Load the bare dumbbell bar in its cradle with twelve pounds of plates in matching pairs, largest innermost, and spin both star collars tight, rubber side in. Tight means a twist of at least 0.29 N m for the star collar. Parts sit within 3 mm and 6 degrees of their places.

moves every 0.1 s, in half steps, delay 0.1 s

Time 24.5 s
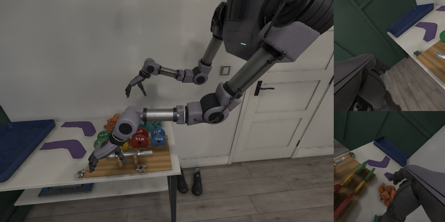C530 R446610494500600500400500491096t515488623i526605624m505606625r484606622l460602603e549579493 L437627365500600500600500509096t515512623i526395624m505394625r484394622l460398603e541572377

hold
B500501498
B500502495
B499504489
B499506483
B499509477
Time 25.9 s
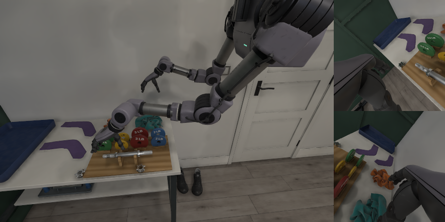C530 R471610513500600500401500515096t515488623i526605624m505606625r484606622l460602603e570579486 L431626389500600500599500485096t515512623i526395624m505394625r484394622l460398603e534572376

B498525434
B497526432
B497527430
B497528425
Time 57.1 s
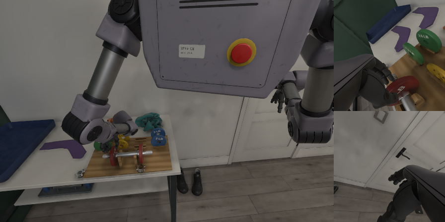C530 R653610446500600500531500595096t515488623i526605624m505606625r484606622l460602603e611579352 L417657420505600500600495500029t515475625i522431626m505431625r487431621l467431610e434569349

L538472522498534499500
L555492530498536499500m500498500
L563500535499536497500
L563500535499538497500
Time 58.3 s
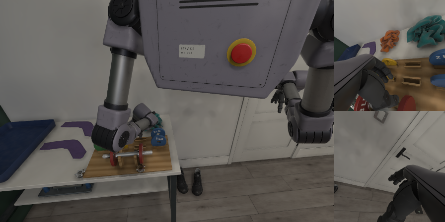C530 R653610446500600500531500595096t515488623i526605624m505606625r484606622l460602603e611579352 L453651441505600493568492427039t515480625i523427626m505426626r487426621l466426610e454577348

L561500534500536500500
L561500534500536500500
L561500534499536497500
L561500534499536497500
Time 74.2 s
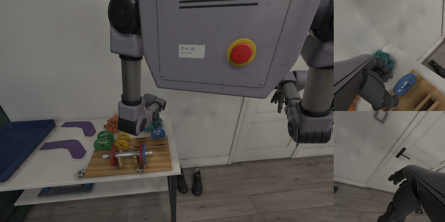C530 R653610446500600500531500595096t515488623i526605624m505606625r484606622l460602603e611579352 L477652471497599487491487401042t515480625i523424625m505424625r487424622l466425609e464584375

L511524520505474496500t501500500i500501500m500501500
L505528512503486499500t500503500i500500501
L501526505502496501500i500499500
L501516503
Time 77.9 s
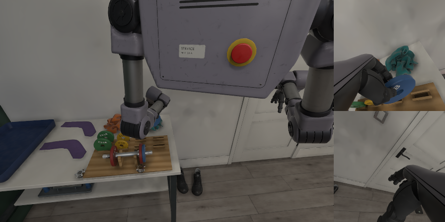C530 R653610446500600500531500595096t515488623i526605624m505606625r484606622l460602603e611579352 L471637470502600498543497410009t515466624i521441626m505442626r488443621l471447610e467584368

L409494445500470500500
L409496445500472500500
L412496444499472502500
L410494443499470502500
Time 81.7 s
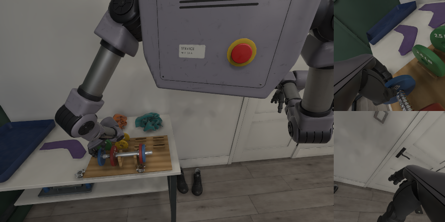C530 R653610446500600500531500595096t515488623i526605624m505606625r484606622l460602603e611579352 L399666418504600500600496503009t515466624i521442626m505442626r488443621l471447610e427566354

L508494502
L504494500
hold
L499494502
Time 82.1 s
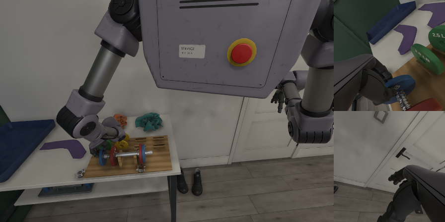C530 R653610446500600500531500595096t515488623i526605624m505606625r484606622l460602603e611579352 L400666418504600500600496503009t515466624i521442626m505442626r488443621l471447610e428567354

Lt502467484i498522490m500513494
L501494503
L511494502
L520494502
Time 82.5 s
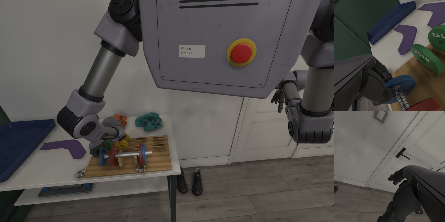C530 R653610446500600500531500595096t515488623i526605624m505606625r484606622l460602603e611579352 L401666418504600500600496503009t515466624i521442626m505442626r488443621l471447610e428567354

L520494502
L512500503t502475490i499516493m500510495r500504498
L506500501t500491497i500506498m500503498r500501499
Lt500501500i500499500m500499500r500499500
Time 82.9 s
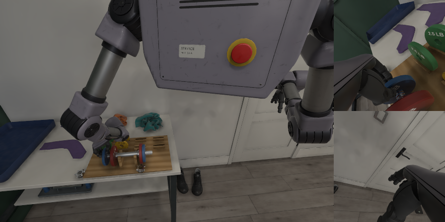C530 R653610446500600500531500595096t515488623i526605624m505606625r484606622l460602603e611579352 L404666419503600500600497503010t515466624i521442626m505442626r488443621l471447610e431568353

Ll500499500
L500496500i500499500m500499500r500499500l500498500
Lt500500499r500499500
L498494499499498497500t500502500i500498500m500497500r500497500l499496500
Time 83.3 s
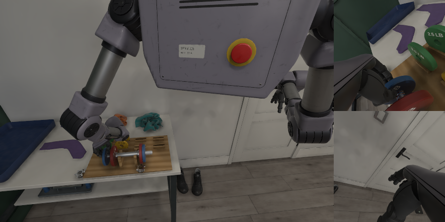C530 R653610446500600500531500595096t515488623i526605624m505606625r484606622l460602603e611579352 L405665419504600500600496503014t515468624i522439626m505440626r488441621l470446609e431568353

L498482499500498493500t500505499i501494499m500494499r499494500l499495500
L497472501500498488500t500504500i500495499m500495499l498491500
L496476500501496478500t500502501i500497500l498492500
L496484500502494469500t500500501l499494500
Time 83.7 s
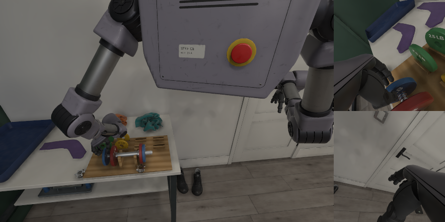C530 R653610446500600500531500595096t515488623i526605624m505606625r484606622l460602603e611579352 L405661419511599500599489504023t515472624i522434625m505435625r488435621l469439610e426565352

L494488499501494466500t500499500i500501500m500501500
L496490500500496468500m500501500
L496490500501498475500l500499500
L497492501501498482500
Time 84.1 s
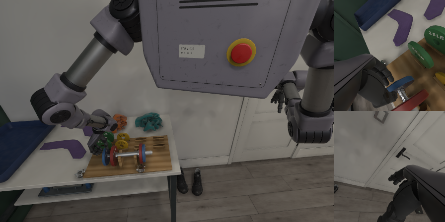C530 R653610446500600500531500595096t515488623i526605624m505606625r484606622l460602603e611579352 L404659419533594503594467508022t515472624i522435625m505435625r488435621l468434610e414554354

hold
hold
hold
hold
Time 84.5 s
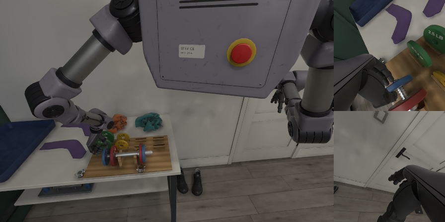C530 R653610446500600500531500595096t515488623i526605624m505606625r484606622l460602603e611579352 L404658419539592504592461508022t515472624i522435625m505435625r488435621l468434610e410550356

Lt500501500i500498500m500498500r500498500l500498500
Lt500505500i500495500m500495500r500495500l499495500
Lt500508500i501492500m500491500r499492500l498492500
Lt500510500i501490500m500490500r499490500l498490500
Lt500511500i501489500m500489500r499489500l498490500
Lt500512500i501489500m500489500r499489500l498491500
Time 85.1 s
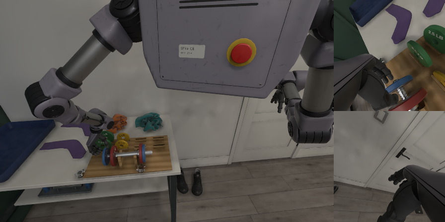C530 R653610446500600500531500595096t515488623i526605624m505606625r484606622l460602603e611579352 L404658419539592503592461508037t515479624i523427625m505427625r487427621l466426610e410550356

Lt500512500i501489500m500489500r499489500l498490500
Lt500512500i501489500m500489500r499489500l498491499
Lt500511500i501489500m500489500r499489500l498491498
Lt500511500i501489500m500489500r499489500l498492497
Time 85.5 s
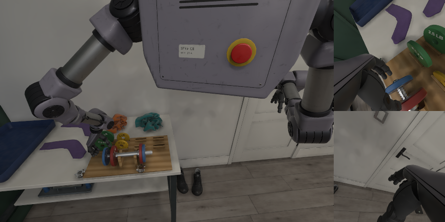C530 R653610446500600500531500595096t515488623i526605624m505606625r484606622l460602603e611579352 L404658419539592503592461508066t515493624i524413625m505413625r486413622l463412609e410550356

L518504501t500511500i501489500m500489500r499490500
L542508504t501511499m500489500r499490500l498493497
L545518506t501508499i500495500m500492500r499492500l498493496
L530528504i500496499m500495500
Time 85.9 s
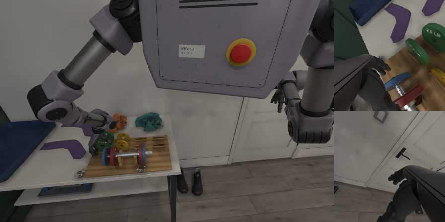C530 R653610446500600500531500595096t515488623i526605624m505606625r484606622l460602603e611579352 L409659419539592503592461508095t515508624i526399625m505398626r484399622l462404606e413553355

L522524501
L522512501
L524502502
L524498502
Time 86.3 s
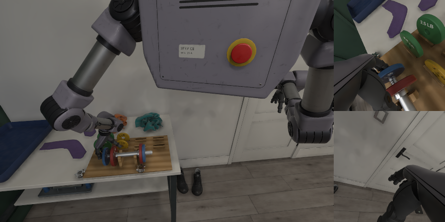C530 R653610446500600500531500595096t515488623i526605624m505606625r484606622l460602603e611579352 L415663420538592503592461508096t515512623i526394624m505393625r484394622l461401605e420560354

L529500503
L527500502m500502500
L521500503i500502501
L520500502i500503501m500503500
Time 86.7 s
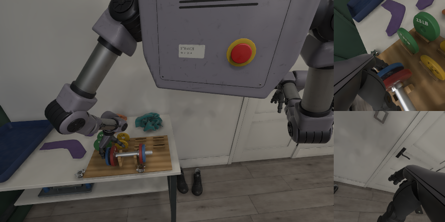C530 R653610446500600500531500595096t515488623i526605624m505606625r484606622l460602603e611579352 L420663420538592503592462508096t515512623i526393624m505392625r484394622l461401605e423562352

L518500501
L515502502
L511500502i500503501
hold
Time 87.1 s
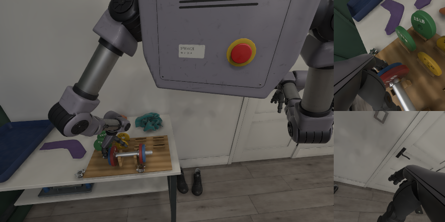C530 R653610446500600500531500595096t515488623i526605624m505606625r484606622l460602603e611579352 L423663421538592503592462508096t515512623i526393624m505392625r484393622l461401605e425564352

Lm500504501
Li499506502
Lm500505501
hold
L500496500i499507502m500506501r500502501
L487480499
L477462503501502498500t500492501i499507502m500503500r500501500l501504502
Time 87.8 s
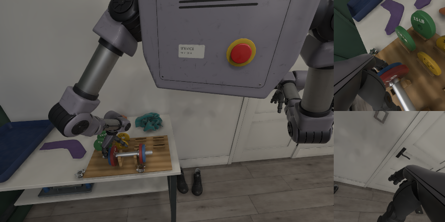C530 R653610446500600500531500595096t515488623i526605624m505606625r484606622l460602603e611579352 L423663421538592503592462508096t515512623i526393624m505392625r484393622l461401605e425563352

L481446512500508500500t500489501i500503501m500499500l501506503
L490448524500518500500t500487501l502508504
L496472535500528500500t500489500i500499500r500499500l502509503
L499490541502534501500t500489500i500499500l502510502
